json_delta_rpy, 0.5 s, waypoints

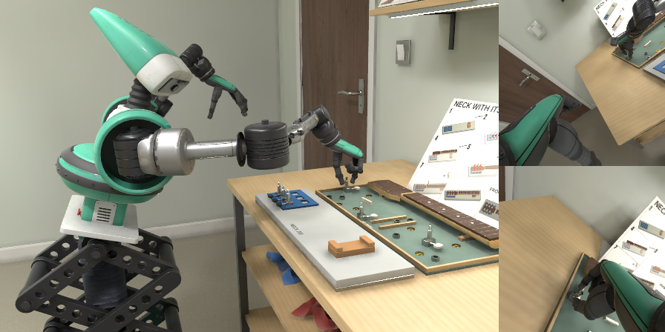R 691 -70 42, 1 0 -100, 100 0 1, 8, tips 15 31 125, 15 63 126, 6 44 74, -10 40 66, -21 39 60. L 403 230 224, 0 0 -100, -100 0 0, 96, tips 15 12 123, 21 -106 124, 4 -106 125, -13 -107 122, -28 -104 102. Base. Camera 88 -1277 432, 24 94 -25, 97 -26 -5

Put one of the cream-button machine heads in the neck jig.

{"right": {"position": {"x": -0.3, "y": 0.2, "z": -2.8}, "rotation": {"roll": 0.0, "pitch": -0.1, "yaw": 0.0}, "grip": 0.00, "thumb": {"thumb_x": 0.0, "thumb_y": 7.7, "thumb_z": 0.0}, "index": {"index_x": 1.2, "index_y": -9.5, "index_z": 0.1}, "middle": {"middle_x": -0.1, "middle_y": 0.2, "middle_z": 0.1}, "ring": {"ring_x": 0.0, "ring_y": -0.1, "ring_z": 0.0}, "little": {"little_x": 0.2, "little_y": 0.1, "little_z": 0.0}}, "left": {"position": {"x": -0.3, "y": 0.1, "z": 0.2}}, "base": {"forward": 0.1, "left": 0.0, "turn_left": 0.0}}
